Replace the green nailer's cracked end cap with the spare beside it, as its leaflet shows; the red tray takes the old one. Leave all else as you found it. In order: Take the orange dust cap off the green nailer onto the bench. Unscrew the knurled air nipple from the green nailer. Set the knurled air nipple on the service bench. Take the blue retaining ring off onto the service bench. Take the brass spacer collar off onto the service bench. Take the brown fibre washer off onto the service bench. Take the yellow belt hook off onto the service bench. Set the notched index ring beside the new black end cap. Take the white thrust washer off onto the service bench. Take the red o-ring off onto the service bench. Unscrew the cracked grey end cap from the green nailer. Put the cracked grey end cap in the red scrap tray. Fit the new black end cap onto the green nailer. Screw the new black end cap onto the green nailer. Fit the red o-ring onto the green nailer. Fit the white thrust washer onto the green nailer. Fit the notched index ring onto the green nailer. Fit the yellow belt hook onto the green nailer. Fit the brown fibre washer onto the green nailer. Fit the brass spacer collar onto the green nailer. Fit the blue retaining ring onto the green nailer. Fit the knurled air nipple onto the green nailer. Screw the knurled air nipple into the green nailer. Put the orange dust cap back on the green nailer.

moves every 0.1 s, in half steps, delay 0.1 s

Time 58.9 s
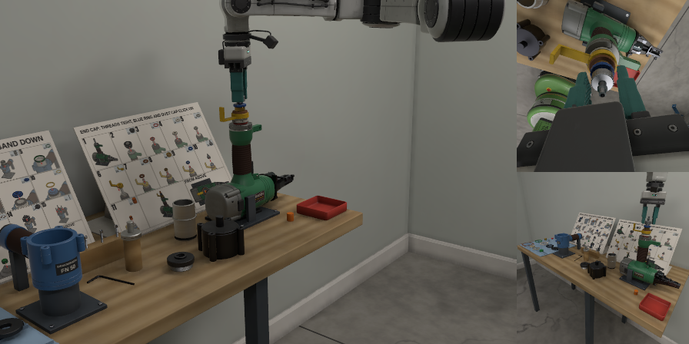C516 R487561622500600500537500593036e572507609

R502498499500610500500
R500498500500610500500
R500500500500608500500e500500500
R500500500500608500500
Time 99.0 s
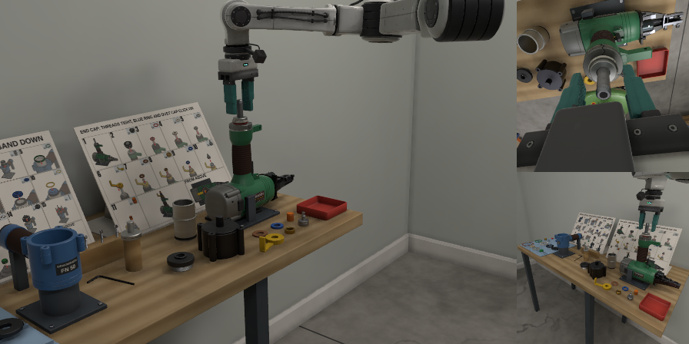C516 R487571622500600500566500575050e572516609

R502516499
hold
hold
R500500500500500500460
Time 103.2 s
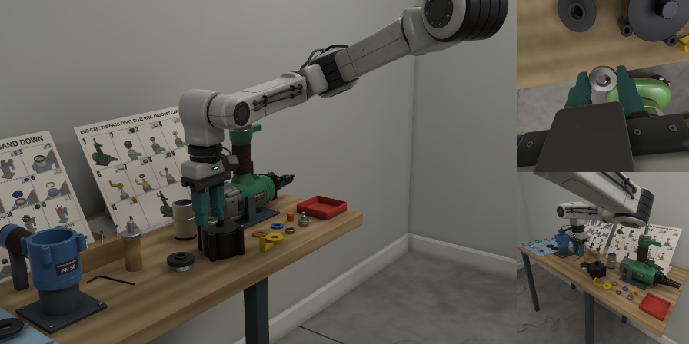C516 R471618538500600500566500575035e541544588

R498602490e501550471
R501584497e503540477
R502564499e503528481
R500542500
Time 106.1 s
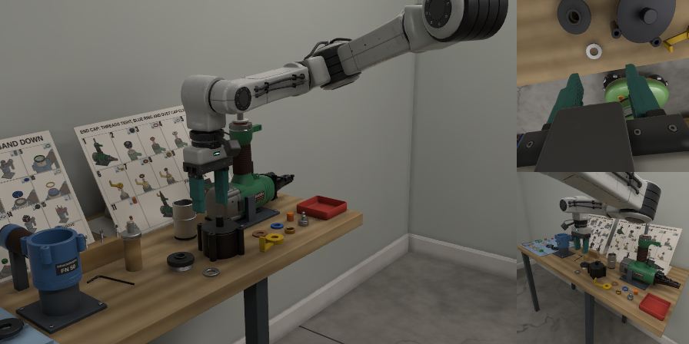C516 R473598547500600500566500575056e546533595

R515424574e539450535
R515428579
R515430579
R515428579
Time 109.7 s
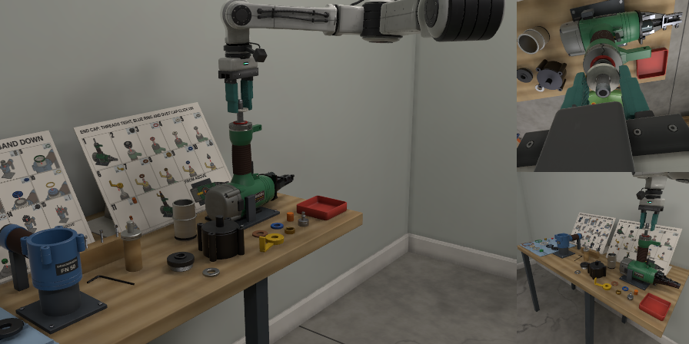C516 R487564622500600500566500575041e572512609

R502458499
R500476500
hold
hold
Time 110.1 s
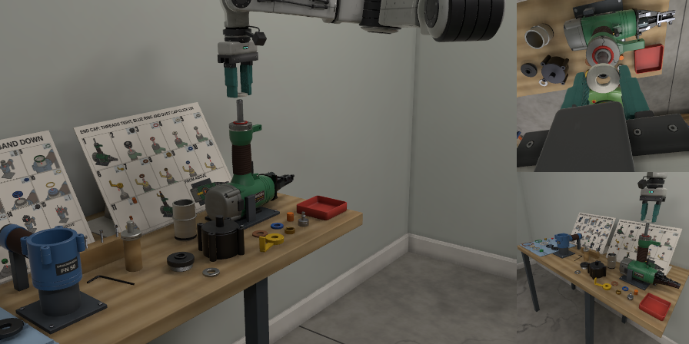C516 R487558622500600500566500575041e572509609

hold
R494498476
R485498450
R476504425
R472512410e473506494
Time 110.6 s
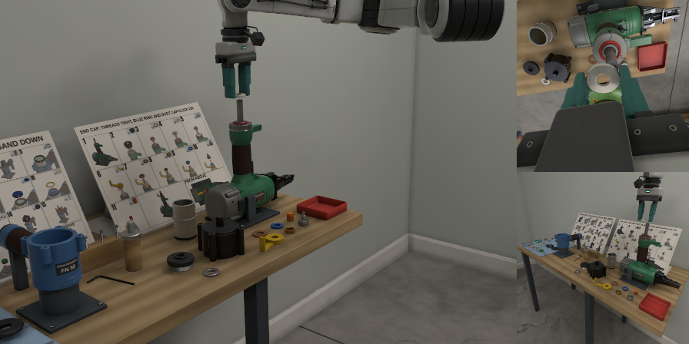C516 R485558615500600500566500575041e570510609

R470524402e468512492
R471534404e463518490
R472548410e462528488
R473554414
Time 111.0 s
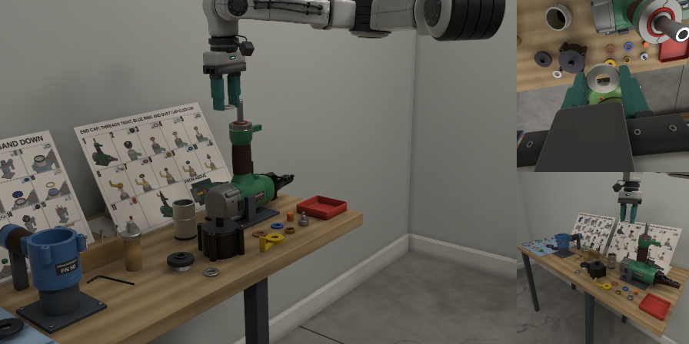C516 R479564595500600500566500575041e562514607

R474560415
R476564419
R476566419500500500500
R476566419e454534474
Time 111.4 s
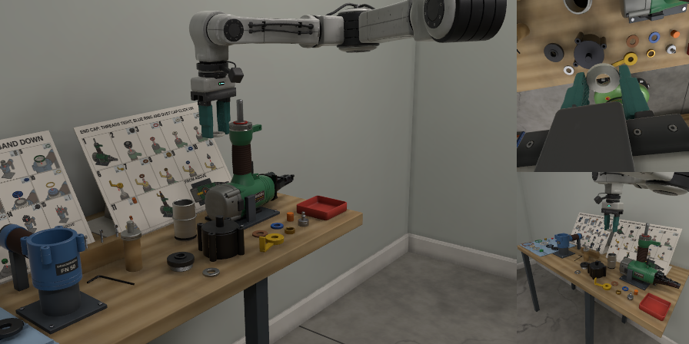C516 R473577577500600500566500575041e554523602

R476564419
R476564419
R474564420
R473564418
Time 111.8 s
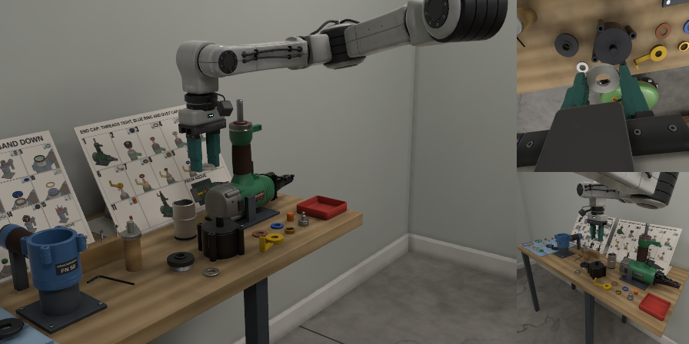C516 R468592560500600500566500575041e544531595

R476566419
R476566419e453536453
R476564419e454532450
R474564420e454534446
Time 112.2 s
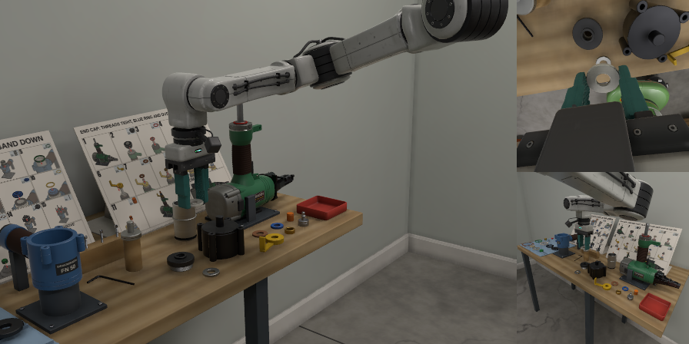C516 R462606542501600500566500575040e534539585

R476568421e457538442
R476570425e463538440
R482576438e473540442
R486582454e481540447
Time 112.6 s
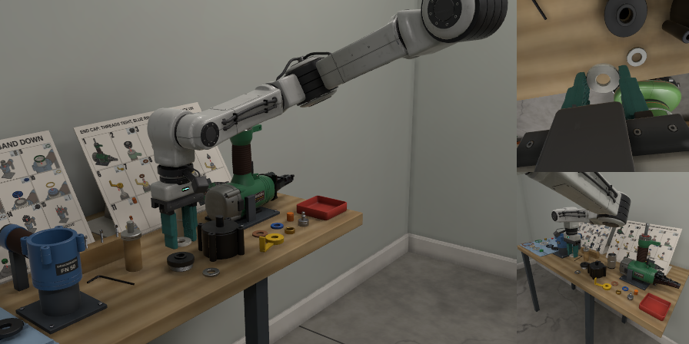C516 R457621526501600500566500575040e525547572

R492574473e490534463
R497558488
R499540498
R500524500
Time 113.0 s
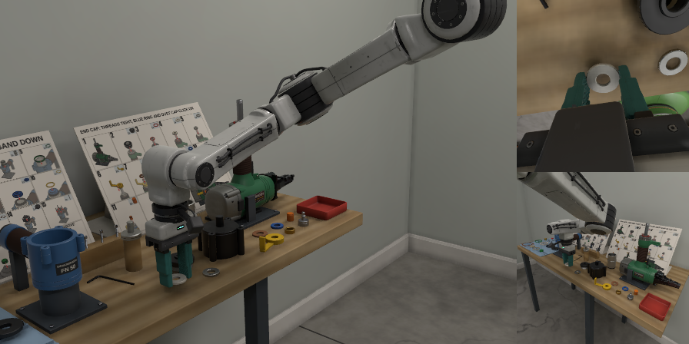C516 R455636521500600500566500575040e524553566

R500512500
hold
hold
R499500503500500500516
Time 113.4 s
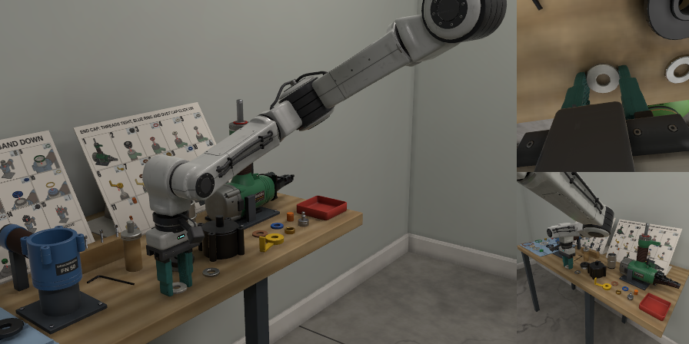C516 R455638521500600500566500575040e524554565

hold
R500500500
hold
hold
hold
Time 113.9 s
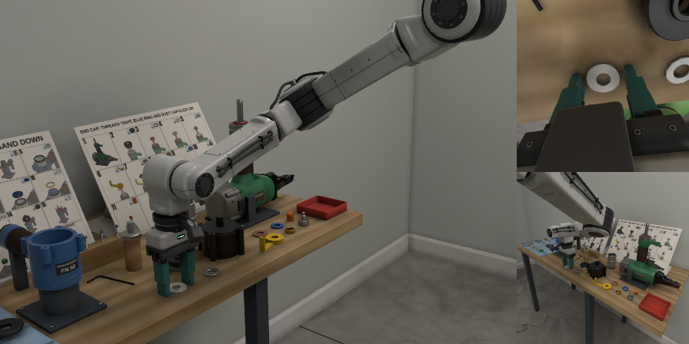C516 R455638521500600500566500575056e524554565

R501486502
R502460504
R505432517500500500495e504468533
R511414535e513458549
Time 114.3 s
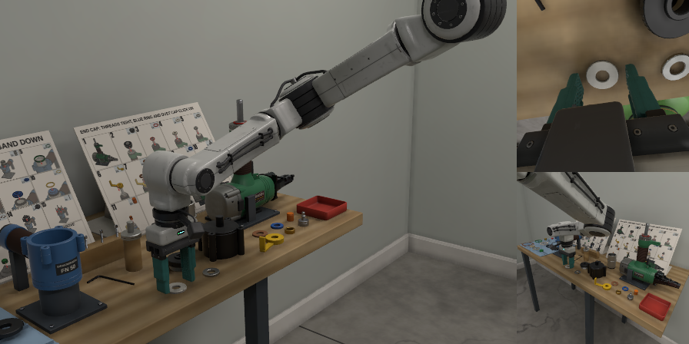C516 R455632522500600500566500575056e525551569

R517410554e524456559
R523416568500500500505e534458564
R525424578e541458563
R527428582499500498514e543460560
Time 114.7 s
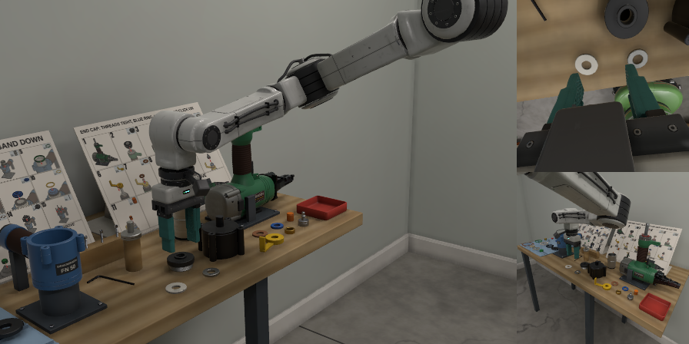C516 R459614534499600500566501575051e532542582

R526428585e544458555
R526426585499500498494e545454552
R528426584
R527428582
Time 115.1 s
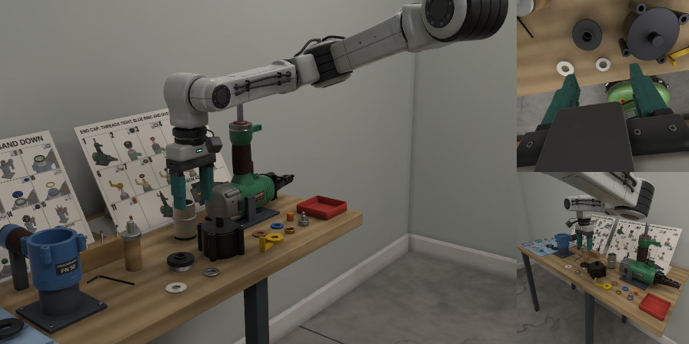C516 R465598552500600500566501575065e542533594

R525428583
R525428583
R527428582e545450533
R527428582
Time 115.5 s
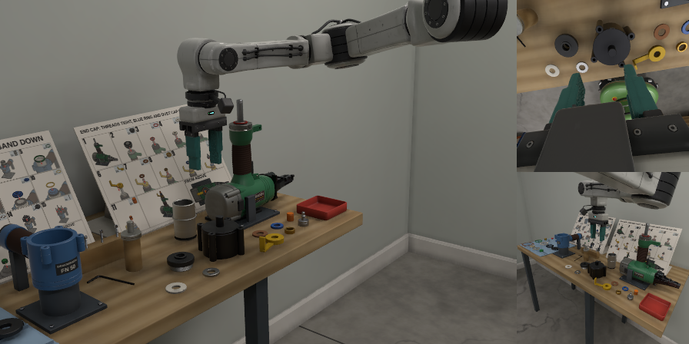C516 R471583570500600499566500575051e552523601

R525426583
R525428583
R528430584
R529434588
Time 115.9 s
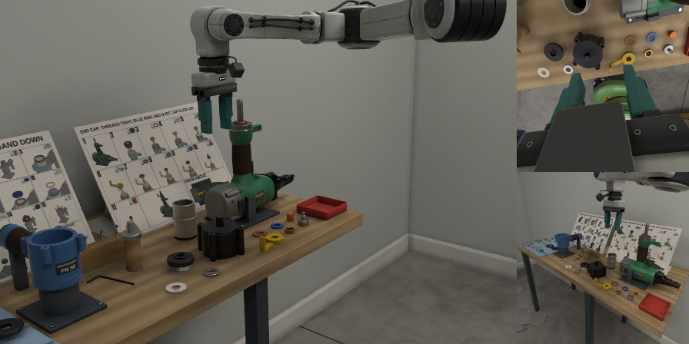C516 R476568587500600499566500575051e561515606

R529442592e536462513
R530454598e537468510
R532470597e532480508
R530490594e527492506
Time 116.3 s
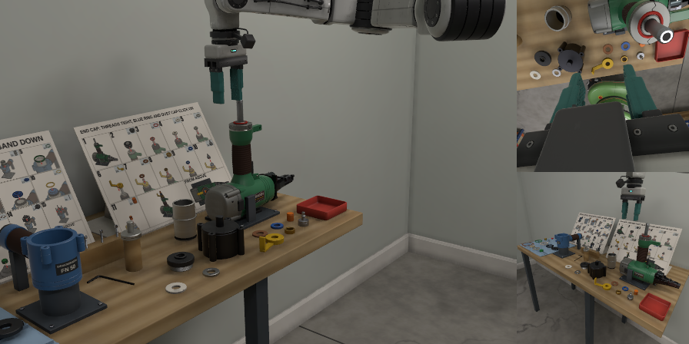C516 R483556608500600499566500575051e569508608

R524514575e521506504
R515538550e516516502
R509558526
R504570509
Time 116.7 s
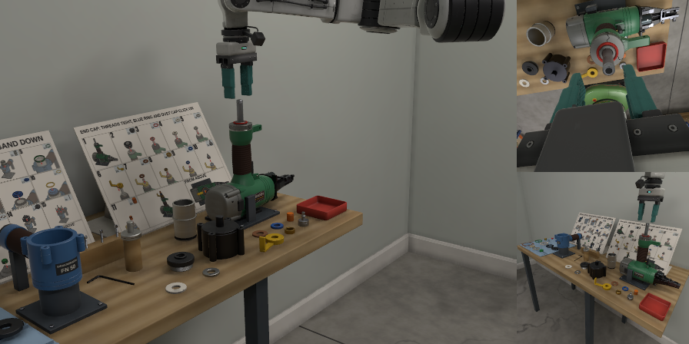C516 R487563622500600499566500575051e572511609

R500570500
R499554498
R499532498
R500516500
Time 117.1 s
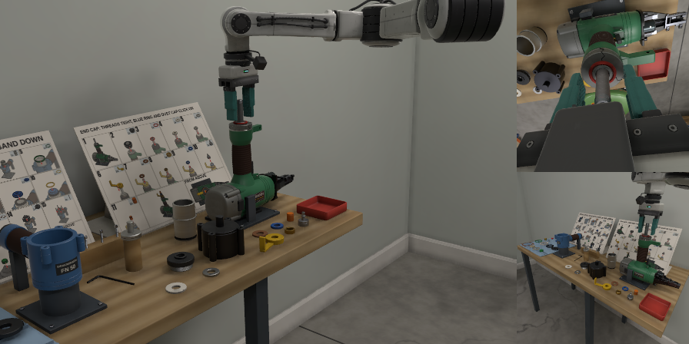C516 R487574622501600499566500575051e572519608

R500506500
hold
R500502500501500502460
R500502500501500502460
